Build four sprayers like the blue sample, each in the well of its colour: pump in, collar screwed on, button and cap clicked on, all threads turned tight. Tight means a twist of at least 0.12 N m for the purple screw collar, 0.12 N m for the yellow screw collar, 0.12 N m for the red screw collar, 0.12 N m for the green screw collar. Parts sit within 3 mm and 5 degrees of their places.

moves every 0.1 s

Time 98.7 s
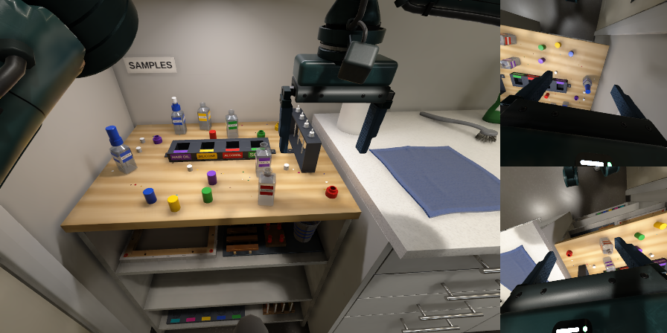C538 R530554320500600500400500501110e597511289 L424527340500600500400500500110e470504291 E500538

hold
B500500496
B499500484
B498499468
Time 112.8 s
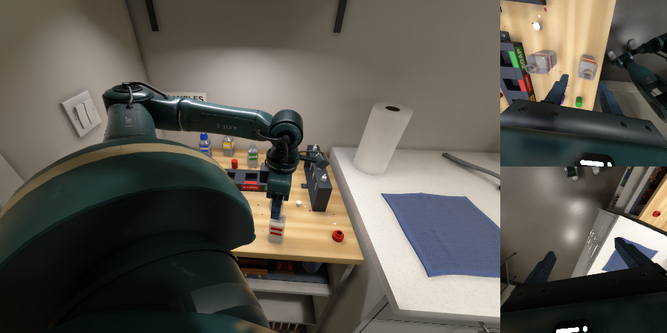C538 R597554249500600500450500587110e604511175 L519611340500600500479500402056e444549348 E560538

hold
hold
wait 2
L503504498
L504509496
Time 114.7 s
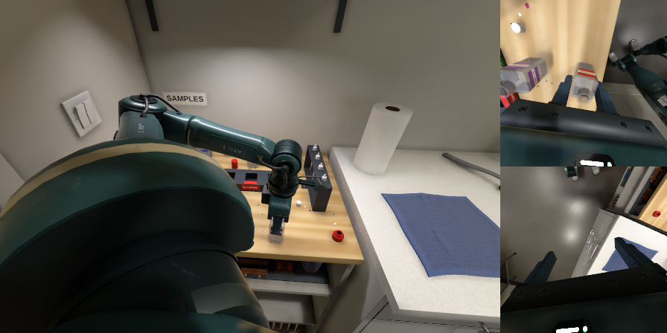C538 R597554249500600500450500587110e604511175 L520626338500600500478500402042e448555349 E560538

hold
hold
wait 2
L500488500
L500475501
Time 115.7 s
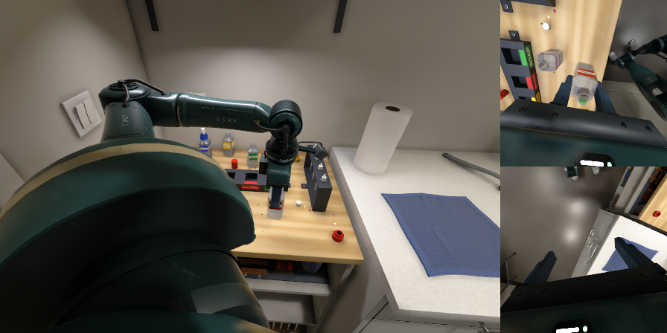C538 R597554249500600500450500587110e604511175 L518605345500600500480500402039e444548348 E560538

L488469541500497500500
L486478546500496500500
L485486549500496500500
L484493551500497500500
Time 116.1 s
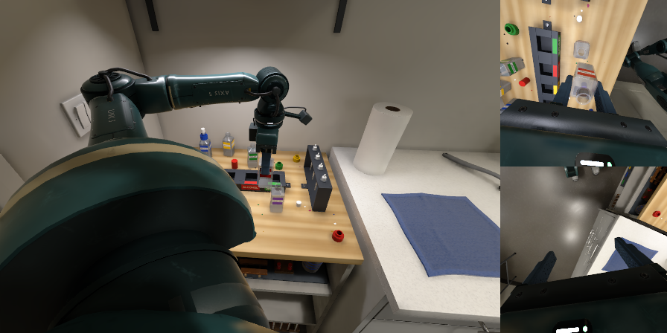C538 R597554249500600500450500587110e604511175 L512597366500600500485500401039e440544346 E560538

L484501552500497500500
L484509551501496500500
L486519548501496501500
L487527543501497501500
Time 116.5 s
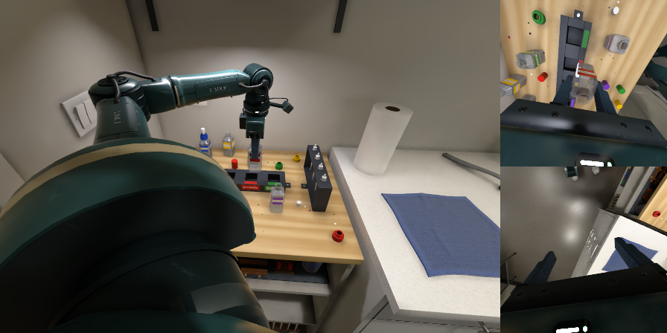C538 R597554249500600500450500587110e604511175 L506602387500600499491499400039e441546347 E560538

L491533532501498500500
L494533520
L497527510
L499518504
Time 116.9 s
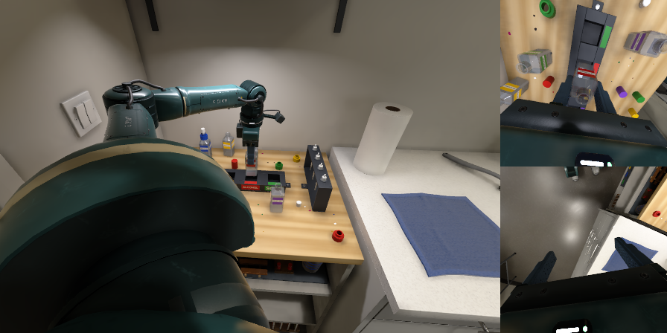C538 R597554249500600500450500587110e604511175 L503614395500600500492500400039e444550348 E560538

L500509500
L500503499500499500500
hold
L500500500
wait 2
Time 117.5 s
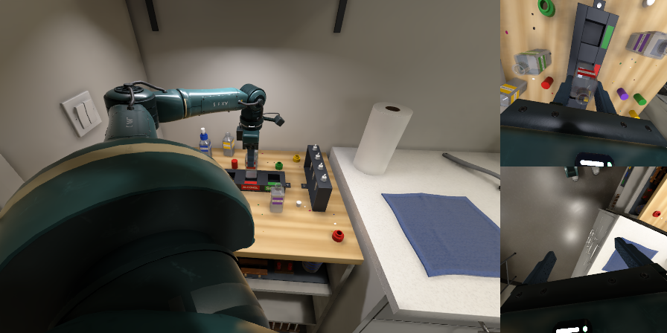C538 R597554249500600500450500587110e604511175 L503615394500600500493500400039e445550348 E560538

L500501500500501500500
L500503501
L500508501500501500500
L500512500
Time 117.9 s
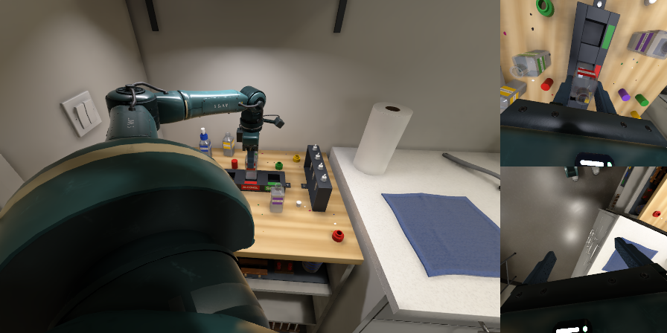C538 R597554249500600500450500587110e604511175 L503618395500600500492500400039e445551349 E560538

L500516500
L500518500
L500516500
L500510500
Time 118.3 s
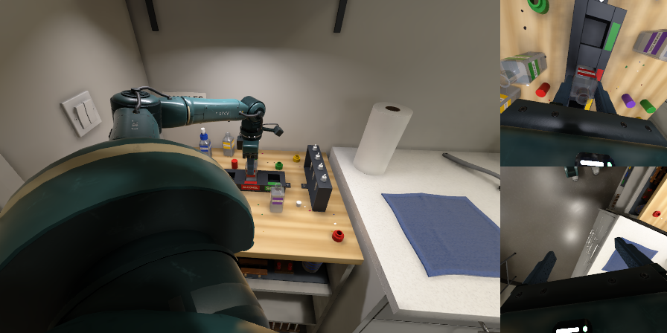C538 R597554249500600500450500587110e604511175 L503625395500600500492500400039e446552349 E560538

L500504500
L500501500
L500501500
hold
L500501500500500500512
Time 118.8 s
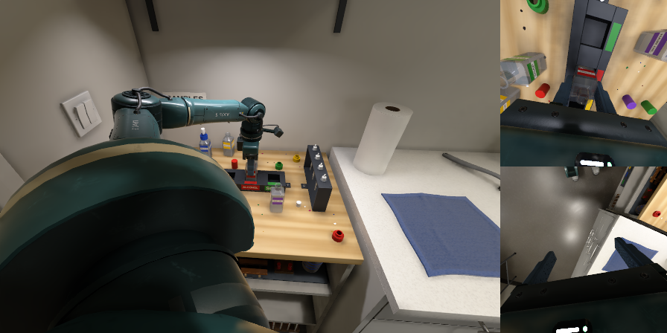C538 R597554249500600500450500587110e604511175 L503625395500600500492500400039e446553349 E560538

hold
hold
hold
L500498500
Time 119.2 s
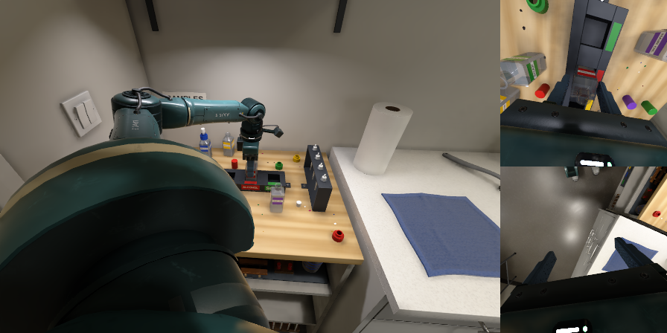C538 R597554249500600500450500587110e604511175 L503625395500600500492500400051e446553349 E560538

L500489500
L500478500
L501467501
L501461504499499500500
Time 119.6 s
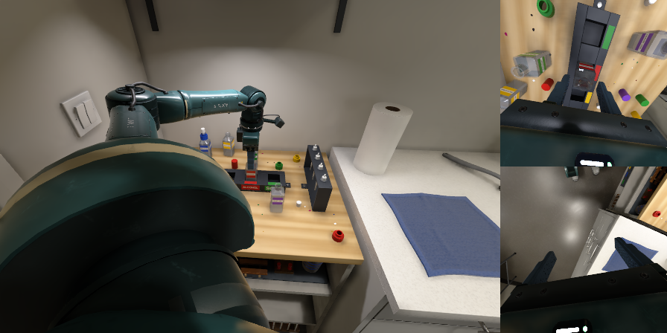C538 R597554249500600500450500587110e604511175 L504614395500600500492500400051e445551349 E560538

L501465519500496500500
L502475535500494500505e524512510
L502488544500492500500
L503498547500492500500
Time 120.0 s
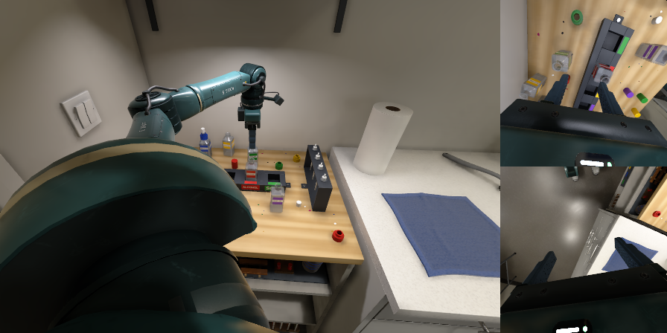C538 R597554249500600500450500587110e604511175 L504605410500600500501500400056e454554352 E560538

L502509540500493501500
L502514532500494501500
L501515520
L500513510
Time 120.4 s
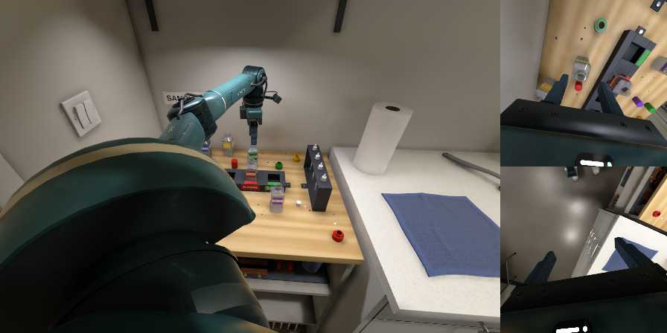C538 R597554249500600500450500587110e604511175 L505610422500600499508499400056e471558355 E560538

L499508504
L499503501501499500500
L500501500
hold
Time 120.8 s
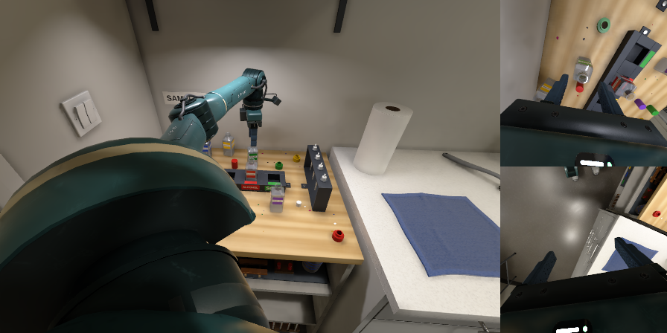C538 R597554249500600500450500587110e604511175 L505612422500600500509500400056e472559355 E560538

hold
L500512501
L500523502
L500528502
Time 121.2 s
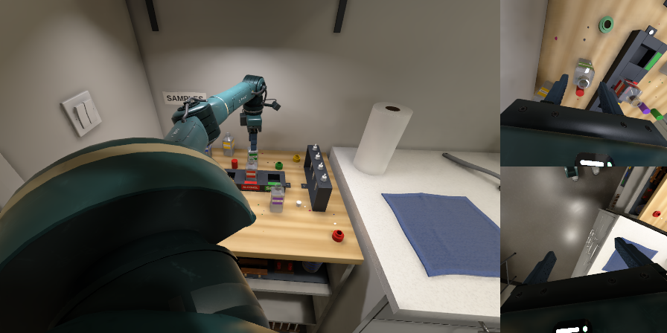C538 R597554249500600500450500587110e604511175 L505618423500600500509500400056e473560355 E560538

L500527501
L500521500
L500513500
L500506500
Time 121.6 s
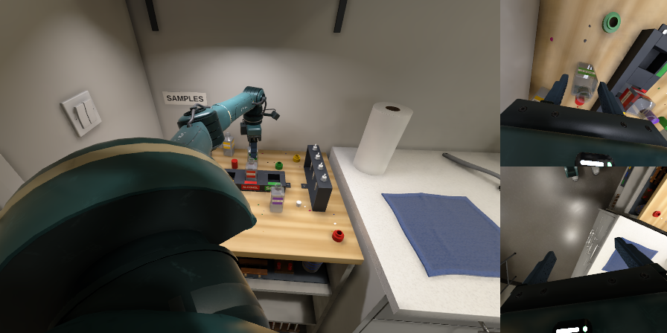C538 R597554249500600500450500587110e604511175 L505626423500600500509500400056e475563354 E560538

L500502500
hold
L500499500500500500480
hold
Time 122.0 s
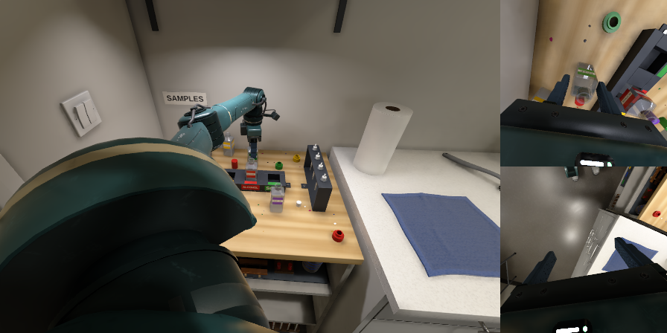C538 R597554249500600500450500587110e604511175 L505626423500600500509500400047e475564354 E560538

hold
hold
hold
hold
L500490500
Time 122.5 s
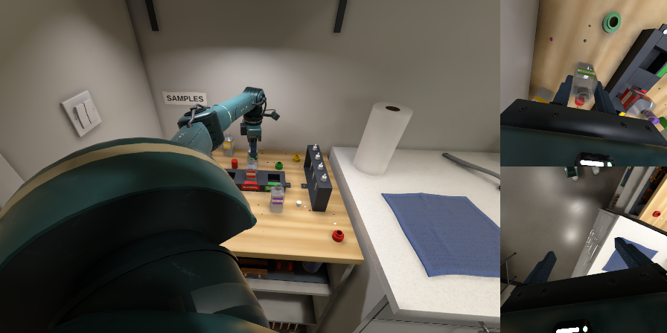C538 R597554249500600500450500587110e604511175 L505625423500600500509500400039e475564354 E560538

L501479499
L505470493500501500500
L510466485500502500500
L515466476500504500500
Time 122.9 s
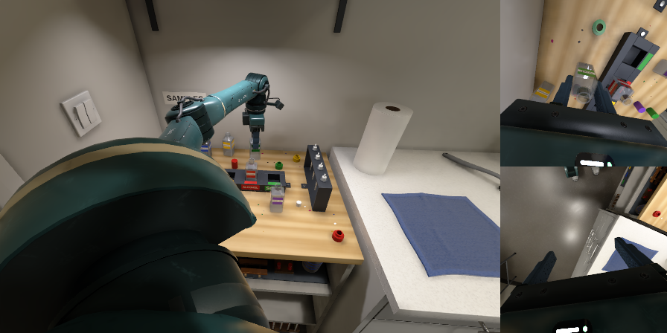C538 R597554249500600500450500587110e604511175 L508612419500600501507501400039e469560354 E560538

L519470470499505500500
L522477466499506500500
L524484463499506500500
L524497462499506500500
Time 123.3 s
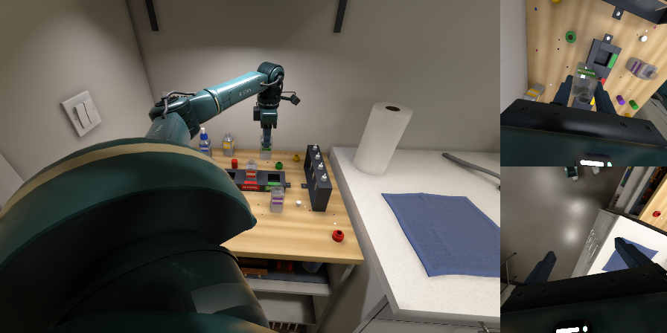C538 R597554249500600499450500587110e604511175 L517603404500600501498501400039e462557354 E560538

L522510465500505500500
L516522475500504500500
L510528485
L505524493499501499500
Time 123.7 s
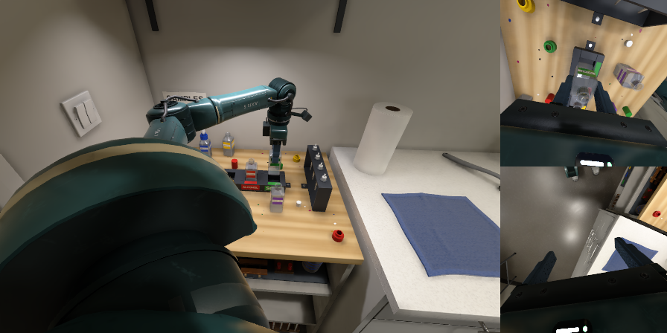C538 R597554249500600500450500587110e604511175 L523613394499600500493500400039e460559353 E560538

L502516498
L500507500
hold
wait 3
L500501500500501500500
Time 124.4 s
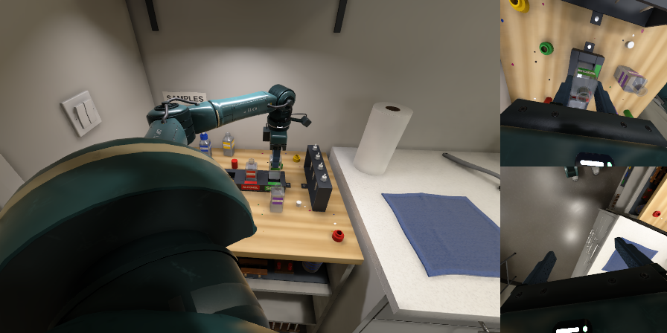C538 R597554249500600500450500587110e604511175 L523615394500600500493500400039e460560353 E560538

L500503499500502500500
L500508499
L500512499
L500516500
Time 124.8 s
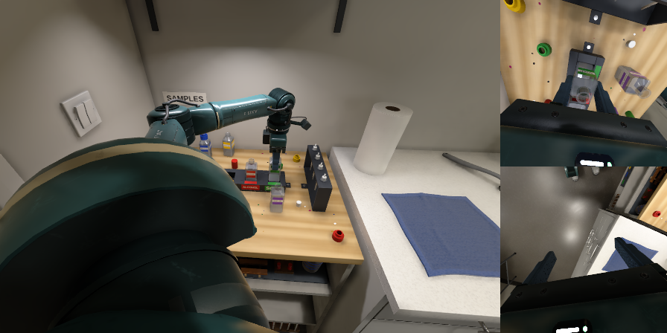C538 R597554249500600500450500587110e604511175 L523619393500600500491500400039e460561353 E560538

L500517501
L499515500
L499510500
L500505500
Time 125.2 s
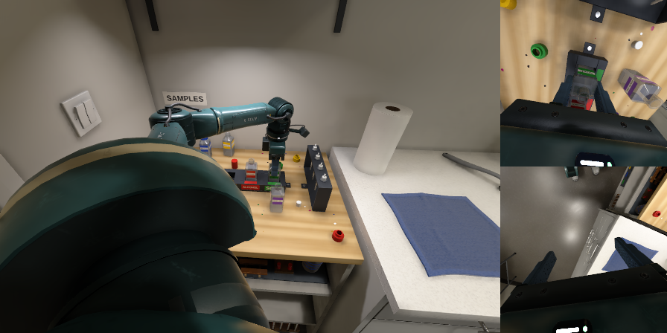C538 R597554249500600500450500587110e604511175 L523624393500600500491500400039e460563352 E560538

hold
hold
L500501501
hold
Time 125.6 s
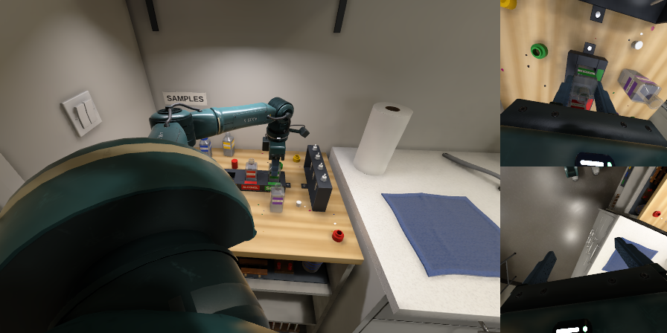C538 R597554249500600500450500587110e604511175 L523624394500600500491500400039e460563353 E560538

hold
hold
L500500500
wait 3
L500500501500500500512
hold
hold
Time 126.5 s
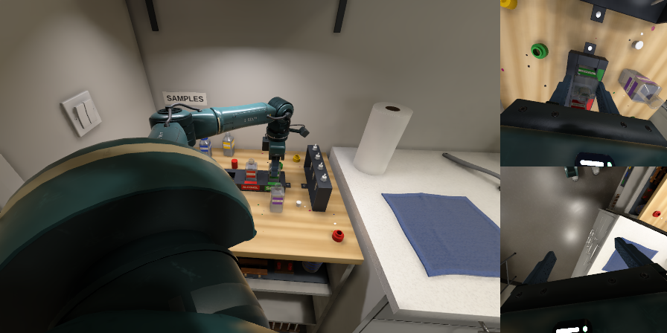C538 R597554249500600500450500587110e604511175 L523624394500600500491500400046e460563352 E560538

hold
L500500499
L500495499
L500486500
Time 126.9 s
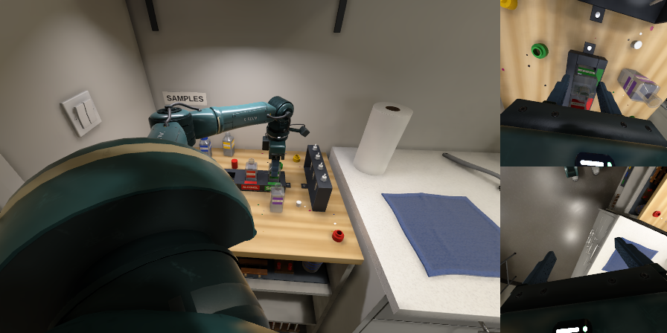C538 R597554249500600500450500587110e604511175 L523623393500600500491500400051e460562352 E560538

L500473499
L500462498
L499462487
L499471470500499501505
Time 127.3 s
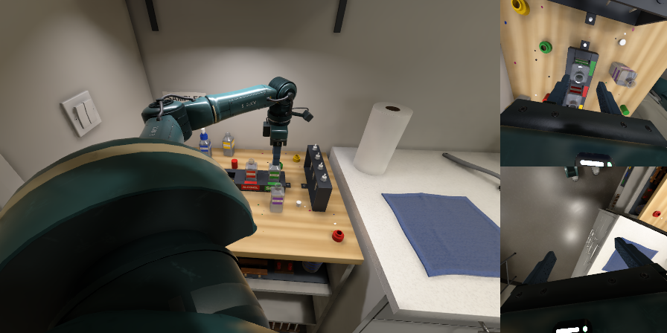C538 R597554249500600500450500587110e604511175 L523608389500600500491500400051e458558353 E560538

L498483458
L498494453500499500500
L498505456
L499513463
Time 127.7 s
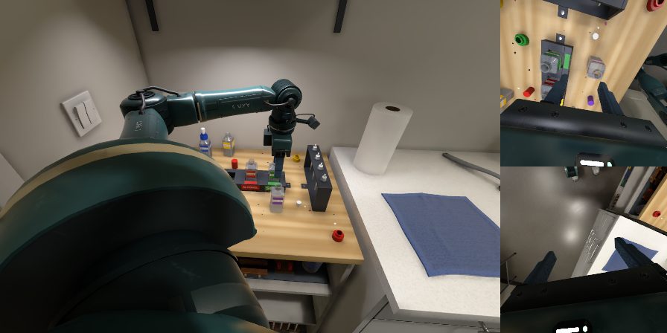C538 R597554249500600500450500587110e604511175 L522607371500600501493501400056e450554351 E560538

L499515475499499500500
L500513487
L499509495
L500505498
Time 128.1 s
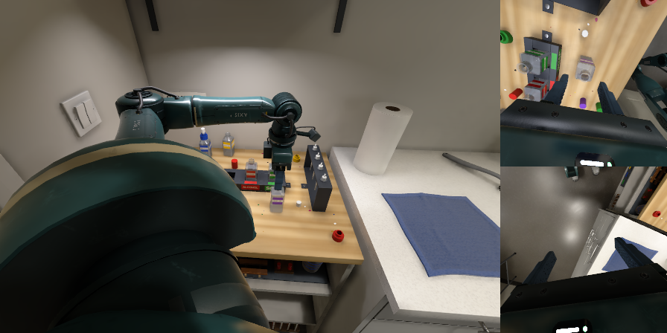C538 R597554249500600500450500587110e604511175 L522611365500600500494500400056e448553350 E560538

hold
hold
hold
L502511500
L504523499500499500500
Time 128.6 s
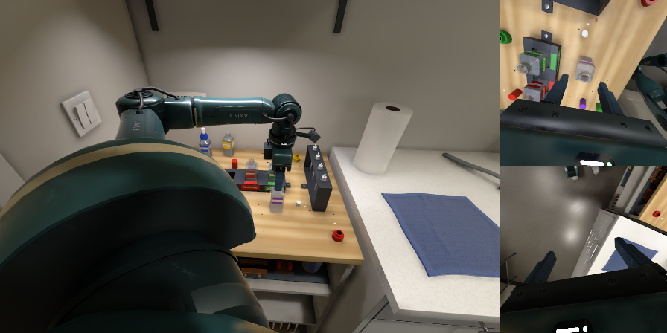C538 R597554249500600500450500587110e604511175 L522613365500600500494500400056e449554350 E560538

L503529499
L501527500
L500521500
L500513500501500500500
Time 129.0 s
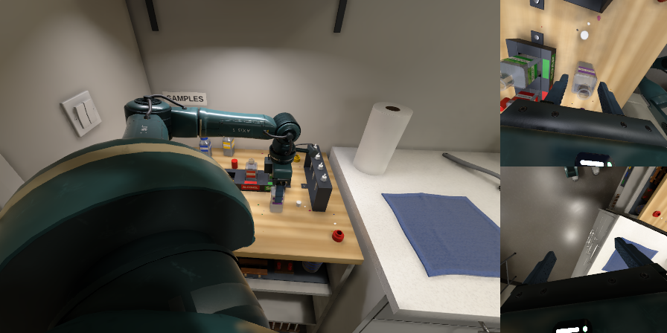C538 R597554249500600500450500587110e604511175 L523624365500600500495500400056e450557350 E560538

L500506500
hold
hold
L500500500500500500480
hold
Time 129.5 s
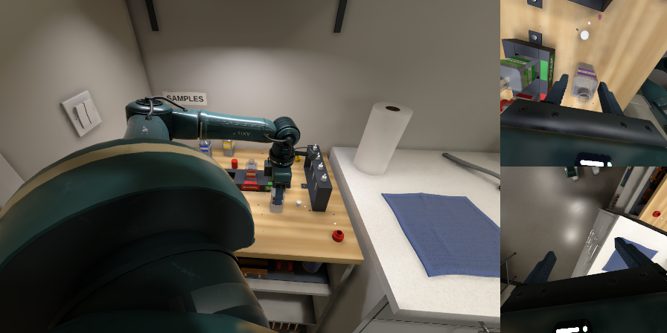C538 R597554249500600500450500587110e604511175 L523626365500600500495500400056e450557350 E560538

hold
hold
hold
hold
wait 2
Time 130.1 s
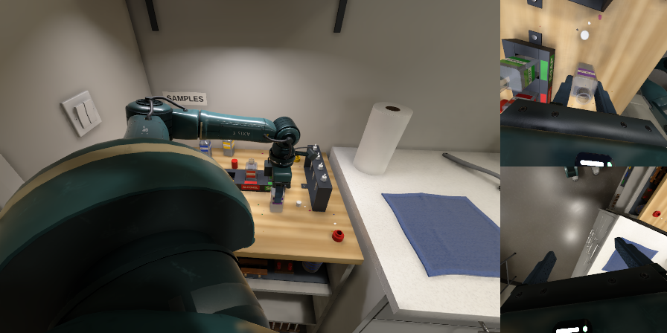C538 R597554249500600500450500587110e604511175 L523626365500600500495500400039e450557350 E560538

L499490500
L496480502
L485476508
L474477515
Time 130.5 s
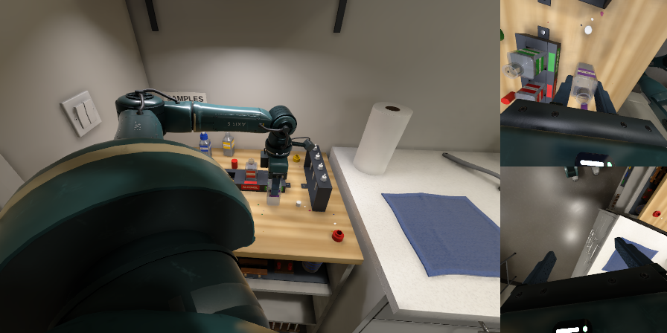C538 R597554249500600500450500587110e604511175 L519618367500600501495501400039e448553350 E560538

L465481520499501500500
L460485522
L458488523
L458491523
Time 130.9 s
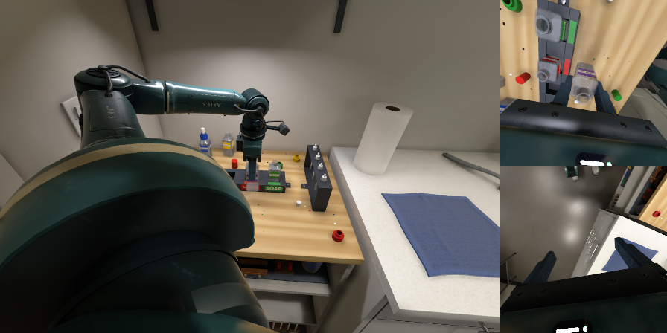C538 R597554249500600500450500587110e604511175 L502612377500600500494500400039e437541344 E560538

L458493523
L458494523500501500500e484483486
L457496523
L457498523
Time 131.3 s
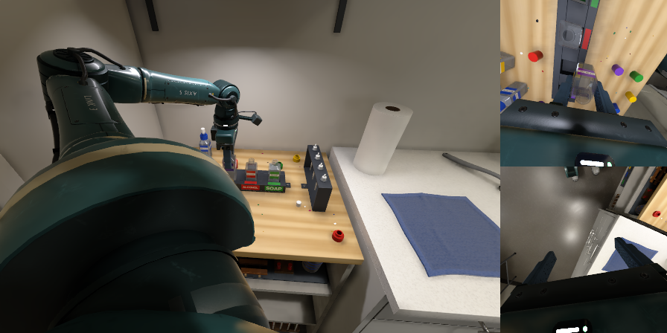C538 R597554249500600500450500587110e604511175 L484610387500600500493500400039e431533339 E560538

L457500523
L459503522501501501500
L464507520
L471509516
